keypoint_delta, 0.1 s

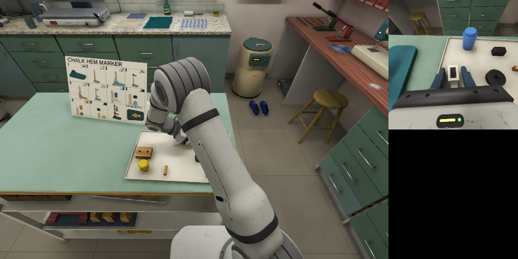R 22 638 542, 79 60 12, 16 -1 -99, 39. Base. Camera 667, 0 73 68, 100 0 0

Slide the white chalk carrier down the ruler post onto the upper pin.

R500500500506499463494500537
